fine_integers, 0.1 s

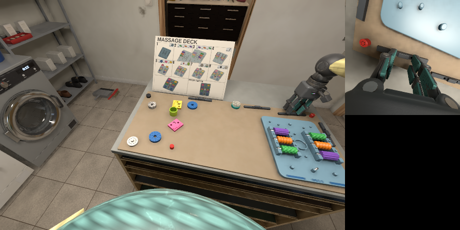R 813 -367 38, 0 1 -100, -26 97 1, 40. Camera 126 26 538, 65 23 -73, 34 -94 0
81326,-36653,3839,-4093,31129,107,4013

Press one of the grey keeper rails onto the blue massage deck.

81301,-36669,3722,-4102,31114,88,4012
